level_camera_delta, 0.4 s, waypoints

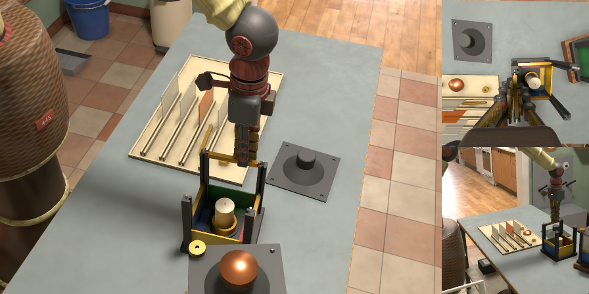R 60 696 642, 1 100 -1, -25 0 -97, 8. Base. Camera 881, 2 72 69, 100 -2 0

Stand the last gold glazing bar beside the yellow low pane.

R501544499500500500492 B500500500
